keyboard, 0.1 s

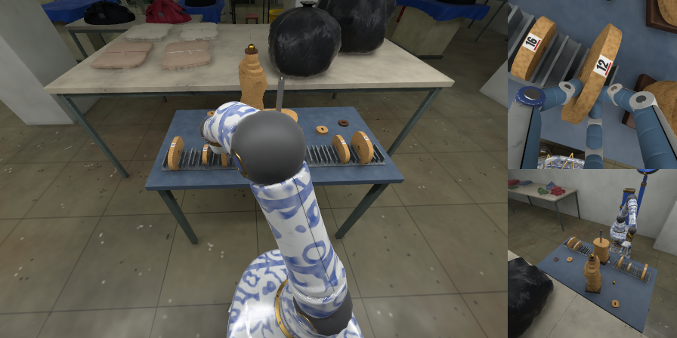R -117 533 586, -1 80 59, 100 -1 4, 12, tips 0 -21 147, 7 8 144, -7 8 143. Base. Head -7 49. Camera 644, 0 75 66, 100 0 0

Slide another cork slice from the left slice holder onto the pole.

> r3 x12 thumb 0 1 0 index 1 0 1 middle -2 0 2
